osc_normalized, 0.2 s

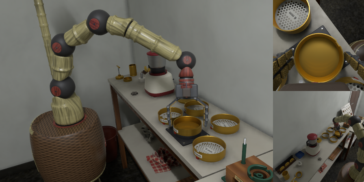R 573 -367 40, -12 -32 -94, -93 36 0, 132. Base. Camera 262 -1224 574, 12 92 -36, 98 -17 -10

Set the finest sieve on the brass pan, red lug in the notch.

[0.020, 0.053, 0.154, 0.002, 0.002, 0.042, -1.00, 0.000, 0.000, 0.000]
